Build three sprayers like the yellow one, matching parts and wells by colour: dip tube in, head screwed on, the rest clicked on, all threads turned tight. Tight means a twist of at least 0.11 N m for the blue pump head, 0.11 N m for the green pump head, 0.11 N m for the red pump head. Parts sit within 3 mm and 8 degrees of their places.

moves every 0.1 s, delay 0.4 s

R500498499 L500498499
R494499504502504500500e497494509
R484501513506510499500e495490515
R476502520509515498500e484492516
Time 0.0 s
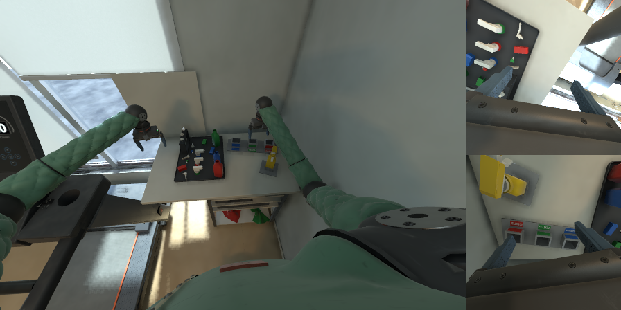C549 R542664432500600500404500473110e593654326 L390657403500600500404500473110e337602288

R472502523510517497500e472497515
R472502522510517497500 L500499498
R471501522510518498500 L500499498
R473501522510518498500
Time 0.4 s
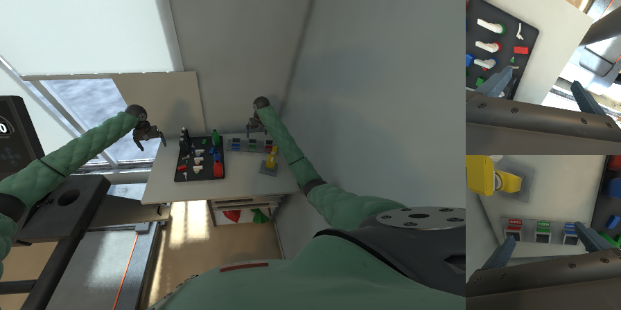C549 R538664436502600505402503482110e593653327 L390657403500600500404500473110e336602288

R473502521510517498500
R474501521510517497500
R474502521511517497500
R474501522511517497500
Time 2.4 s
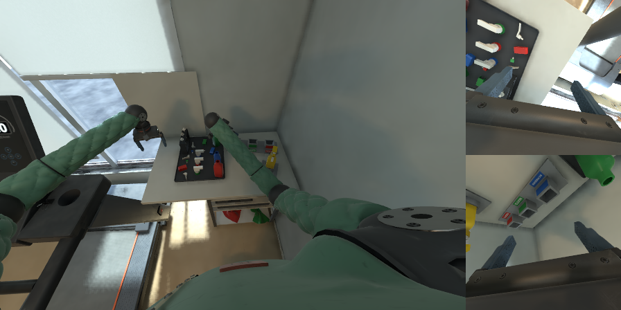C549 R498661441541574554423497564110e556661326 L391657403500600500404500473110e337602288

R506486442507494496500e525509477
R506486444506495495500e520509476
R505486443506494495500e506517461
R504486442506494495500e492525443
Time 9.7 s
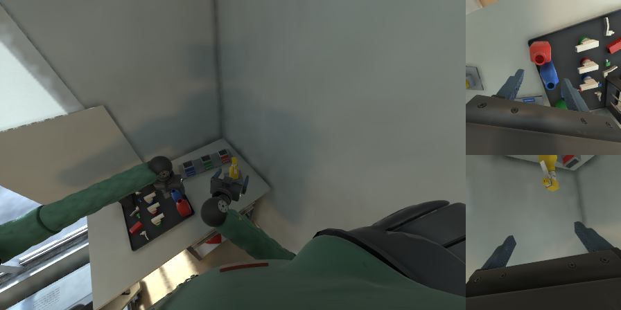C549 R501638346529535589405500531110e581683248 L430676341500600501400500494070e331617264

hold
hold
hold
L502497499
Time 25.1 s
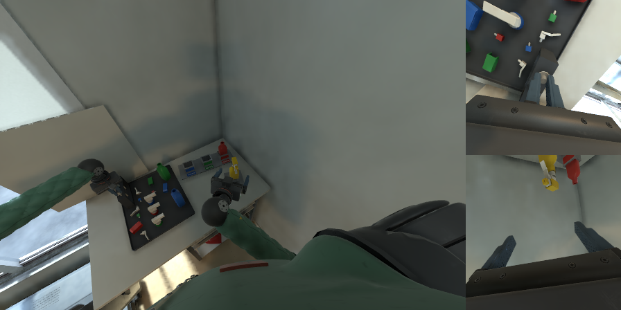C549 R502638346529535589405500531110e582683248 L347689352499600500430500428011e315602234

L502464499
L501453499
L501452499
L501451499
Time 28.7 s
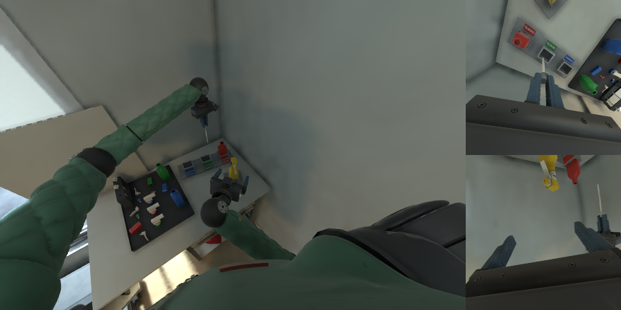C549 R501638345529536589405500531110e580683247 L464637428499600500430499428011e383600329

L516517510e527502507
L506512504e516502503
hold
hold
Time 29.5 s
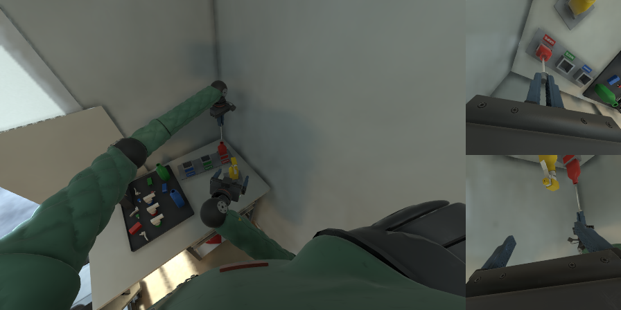C549 R500638345529536589405500531110e580683246 L483646440499600500430500428011e408599338

L498498498
hold
hold
L499498498
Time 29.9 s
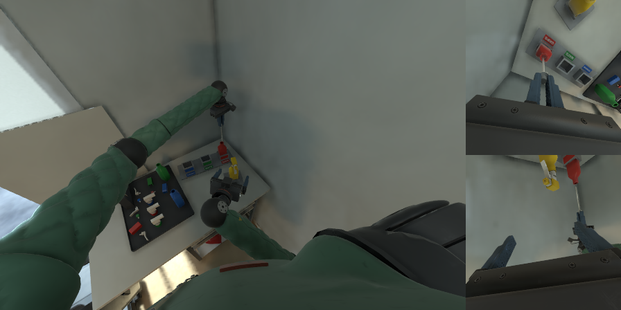C549 R501638345529536589405500531110e580683246 L483646440499600500430500428011e408599338

hold
L499501498
L498505498499500499500
L498511499
L498516499
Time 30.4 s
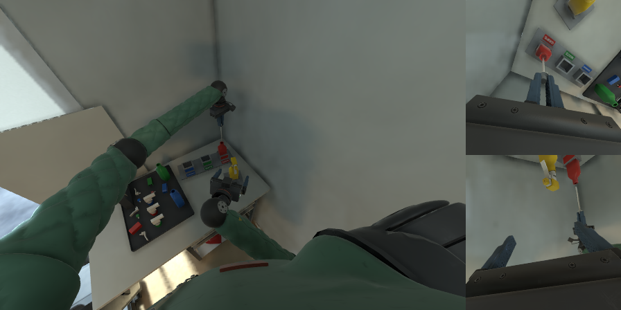C549 R501638345529536589405500531110e580683246 L483646440499600500430500428011e408599338

L499525498
L499534498
L499543498e513515497
L499550499e516516496
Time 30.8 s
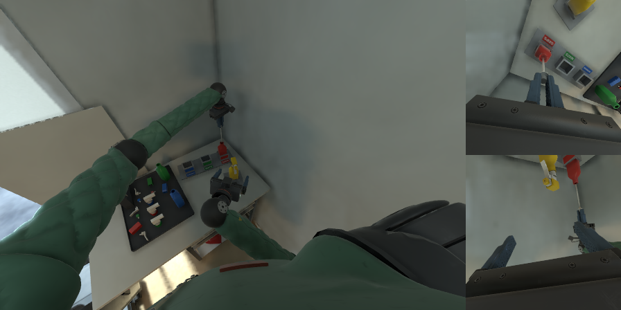C549 R501638345529536589405500531110e580683246 L482650440500600499430500428011e408600338

L499548499e517516496
L500540498e518514497
L500528498e515509498
L499516499
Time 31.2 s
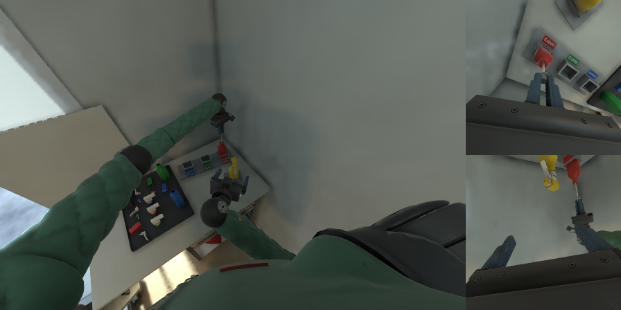C549 R501638345529536589405500531110e580683247 L482665440500600499430499429011e410606336

L499508498
hold
hold
hold
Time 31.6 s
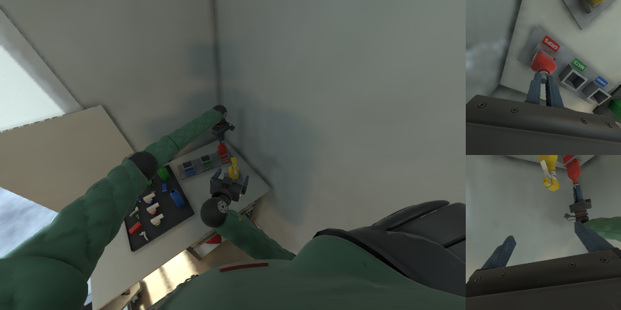C549 R501638345529536589405500531110e580683246 L482681440500600499430500428011e414612334

L499498499
hold
L499498499
hold
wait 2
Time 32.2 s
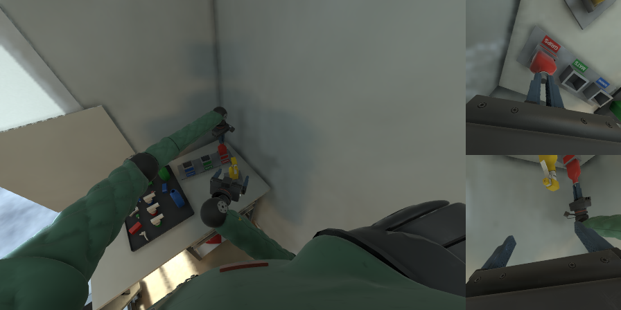C549 R500638345529536589405500531110e580683247 L482683440500600499430500428011e415613334

L499498498500500500517
hold
hold
L499498499
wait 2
L497491496501501500500
L494479492501504500500
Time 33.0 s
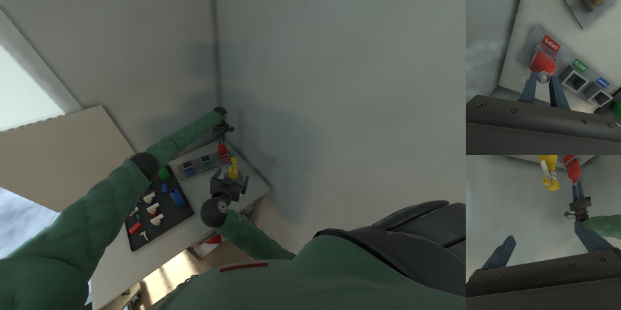C549 R500638345529536589405500531110e580683247 L482683440500600499430500428028e415613334

L486474484500509500500
L476477472500514500500
L466485463500517500503e450502483
L462491457499519499500e446502478
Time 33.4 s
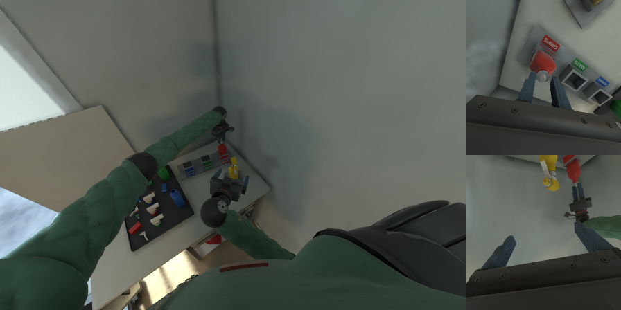C549 R500638345529536589405500531110e580683246 L481681440500600500429500429028e414613333

L462494456499520499500
L462498456499520500500
L462500456500520500500
L462501456499520500500
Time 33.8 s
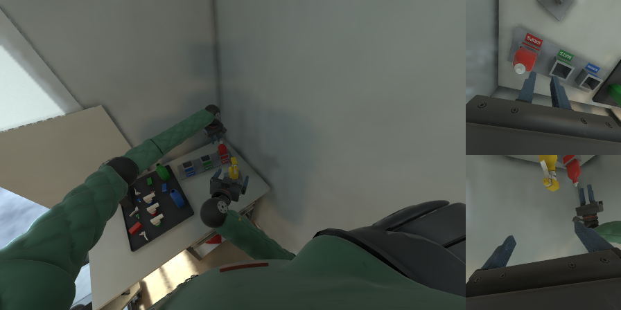C549 R500638345529536589405500531110e580683247 L471673429500600501417500445031e397613329

L460502454499520500500e454497469
L461503455499520500500e456495468
L461504456500520500500e457494466
L461505455500520500500e460494465
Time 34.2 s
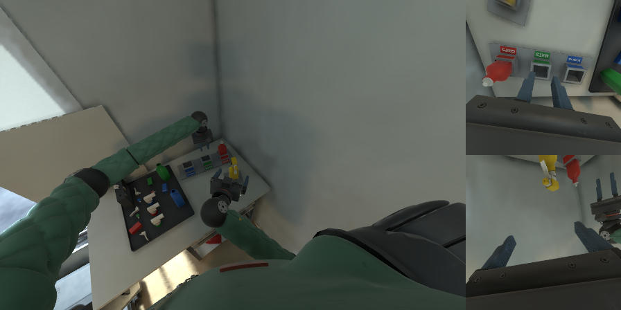C549 R501638345529536589405500531110e581683247 L456672412500600501405501470031e376614318

L462505457499520500500e463493465
L463506457499520500500e465492464
L464507457500520500500e466491463
L464507457500519500500
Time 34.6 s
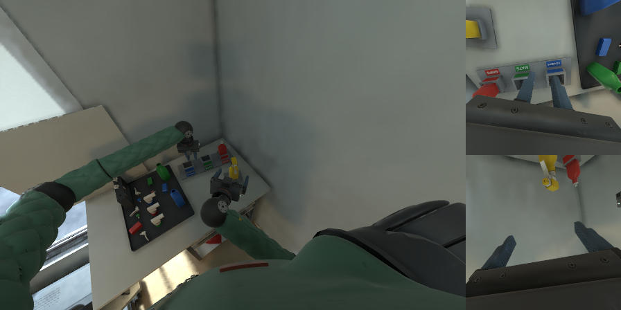C549 R501638345529535589405500531110e581683247 L440674395500600501400500498031e356612304

L463509457499519501500
L463510457499520501500
L464510458500520500500
L463511457500520500500
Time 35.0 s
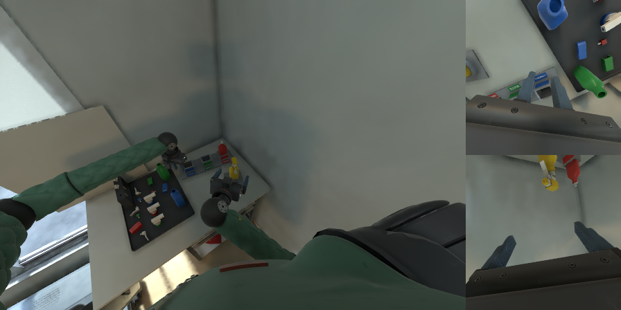C549 R501638345529535589405500531110e581683247 L424677378500600501404500526031e340609288

L465513458500519500500e477485460
L465514459500519500500
L467516462500519500500
L471518466499517500500
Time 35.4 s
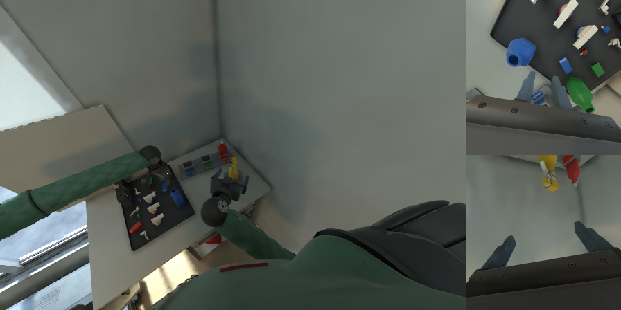C549 R501638346529535589405500531110e581683248 L408682361500600500415500552031e327604271

L478519473499514501500
L483521480500512501500
L491516488500509500500
L496508494
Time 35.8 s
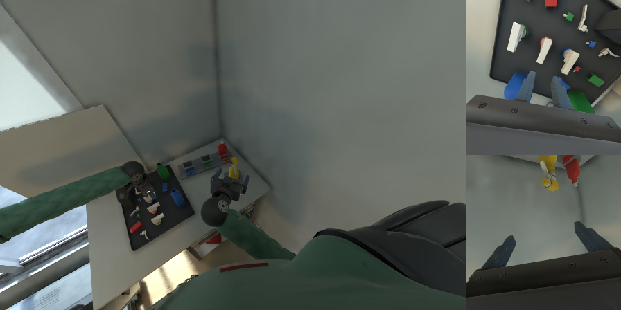C549 R501638346529535589405500531110e582683248 L394688345500600501432500573031e318598253

hold
hold
hold
hold
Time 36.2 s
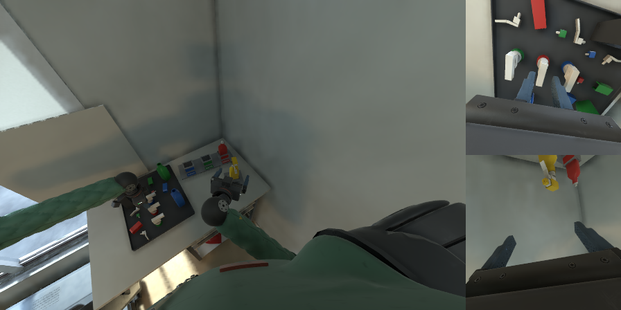C549 R501638346529535589405500531110e582683248 L387696338500600500444500583031e315596245

L502498499
L503498500
L504499500
L503499500
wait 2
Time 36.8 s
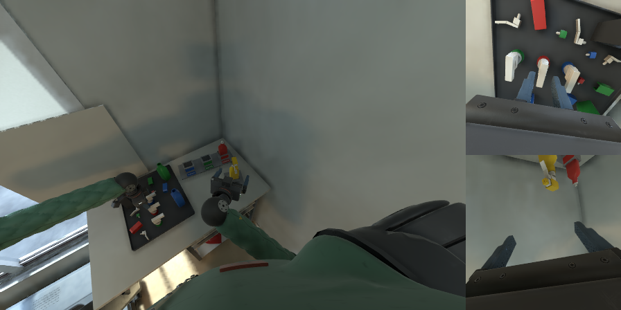C549 R501638346529535589405500531110e582683248 L387696338500600500444500583031e315596245

L501508499
L501518500
L501523500
L500520500e504507506
L500517499
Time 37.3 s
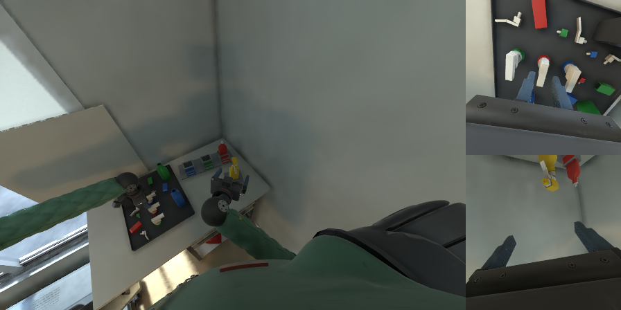C549 R501638346529535589405500531110e582683248 L388696338500600500444500583031e315597246

L501513499501501501500
L502508499
hold
hold
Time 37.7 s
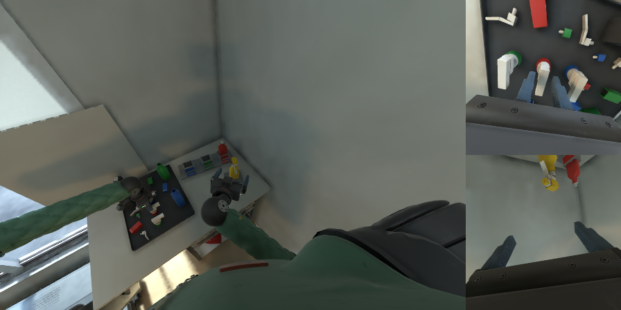C549 R501638346529535589405500531110e582683248 L387706339500600500444500583031e317600247

L501498499500500500479
hold
hold
hold
hold
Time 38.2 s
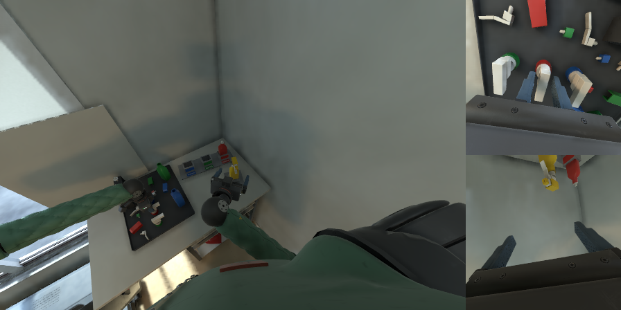C549 R501638346529535589405500531110e582683248 L388709339500600500445499583031e318602248

hold
L502480501
L504461503500502500500
L510450510500504500500
L518451517500505500500
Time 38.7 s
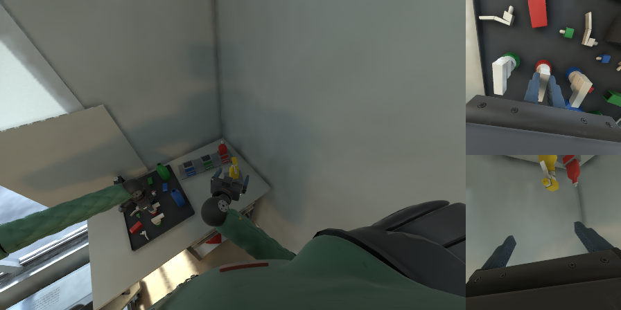C549 R501638346529535589405500531110e582683248 L388709338500600500445500583015e318602248

L525456526500505500500e505493529
L530460532500506500500e510496538
L533466535499506500500e514501542
L534471535500506500500e516502543
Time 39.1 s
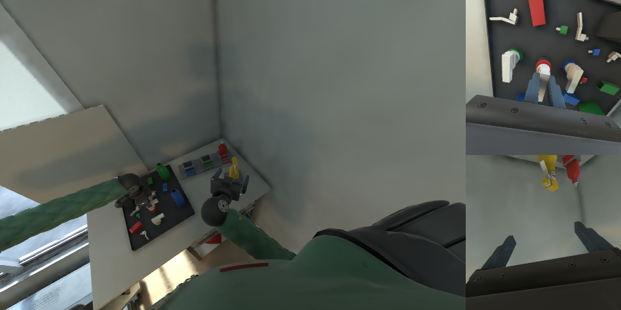C549 R501638346529535589405500531110e582683248 L389697340500600501447499585015e316598248

L536473537500506500500
L536475538500506500500
L536478537500506500500
L537479539501506500500
